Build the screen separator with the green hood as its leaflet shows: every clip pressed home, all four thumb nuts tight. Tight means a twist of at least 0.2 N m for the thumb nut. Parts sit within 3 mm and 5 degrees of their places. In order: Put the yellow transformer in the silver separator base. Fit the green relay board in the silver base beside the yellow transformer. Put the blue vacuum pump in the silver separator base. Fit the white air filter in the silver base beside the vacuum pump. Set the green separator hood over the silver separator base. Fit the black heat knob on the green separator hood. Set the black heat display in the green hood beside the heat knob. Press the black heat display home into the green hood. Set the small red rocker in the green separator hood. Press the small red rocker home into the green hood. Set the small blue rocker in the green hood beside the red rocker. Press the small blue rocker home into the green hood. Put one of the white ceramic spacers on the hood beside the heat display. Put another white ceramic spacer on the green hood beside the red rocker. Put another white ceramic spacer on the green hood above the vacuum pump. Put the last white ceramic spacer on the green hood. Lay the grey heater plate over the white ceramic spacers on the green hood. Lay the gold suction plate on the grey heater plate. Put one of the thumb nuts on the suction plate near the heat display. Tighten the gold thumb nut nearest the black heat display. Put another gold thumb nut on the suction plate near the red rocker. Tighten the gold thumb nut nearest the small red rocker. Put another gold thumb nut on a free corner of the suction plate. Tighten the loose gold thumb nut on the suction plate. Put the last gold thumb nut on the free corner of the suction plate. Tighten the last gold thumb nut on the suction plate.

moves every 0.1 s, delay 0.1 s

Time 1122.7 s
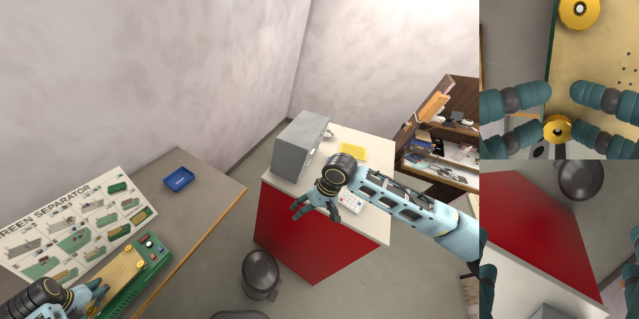C543 R565631322500600500400500500111t519434631i519566631m481566631r481434631e617578266 L385671264492600505561501579011t519514607i519487606m481481609r481516609e445619209 E500543

L509499504501565499500
L510500502500566499500
L510500501500566499500
L510500499501566499500e461478475
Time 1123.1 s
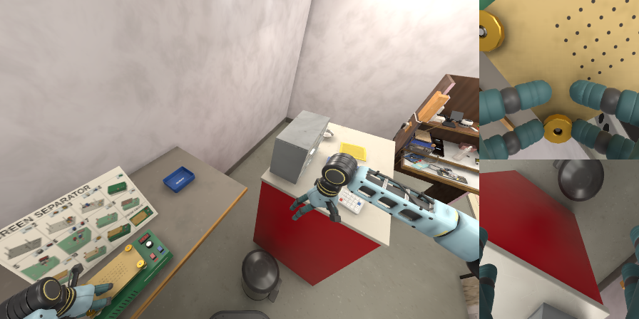C543 R565631322500600500400500500111t519434631i519566631m481566631r481434631e617578266 L388671265497600509596501527011t519514607i519487606m481481609r481517609e437615202 E500543

L509500497501566499500
L509500495501566499500
L508500493500566499500
L507500492500566499500
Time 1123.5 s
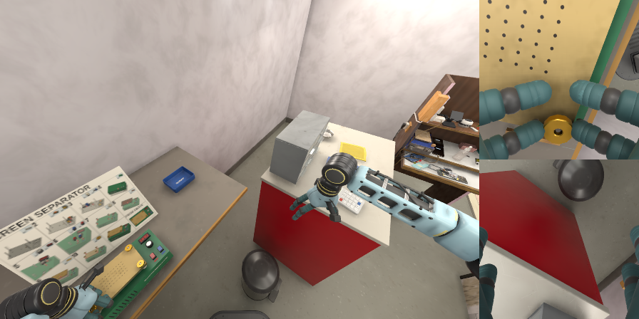C543 R565631322500600500400500500111t519434631i519566631m481566631r481434631e617578266 L391671265504600508585501448011t519514607i519487606m481481609r481517609e422606193 E500543

L505499490500566499500
L504499490500566499500
L502499489500566499500e472477497
L500499489500566499500e481484499
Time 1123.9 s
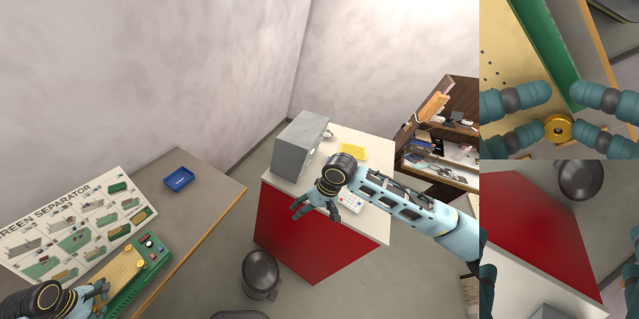C543 R565631322500600500400500500111t519434631i519566631m481566631r481434631e617578266 L393671263508600503537500407011t519514607i519487606m481481609r481517609e413599190 E500543

L498499489500566499500e492493500
L496499490500565500500e495496501
L494499490500565500500e497499501
L493499491500566500500e498499501
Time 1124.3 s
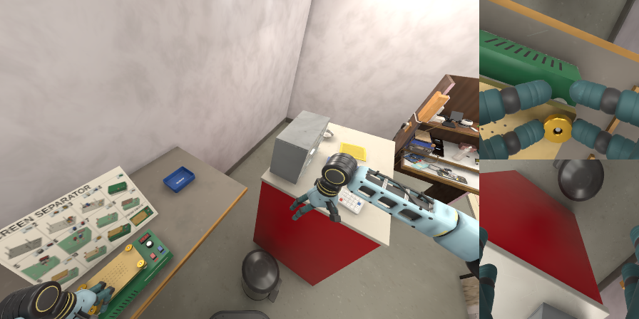C543 R565631322501600500400501500111t519434631i519566631m481566631r481434631e617578266 L393671259509600497465500406011t519514607i519487606m481481609r481517609e409595190 E500543

L491499492500566500500e499500501
L490500494500566500500e500501501
L490500496500565500500e499500501
L490500498500565501500e500500501
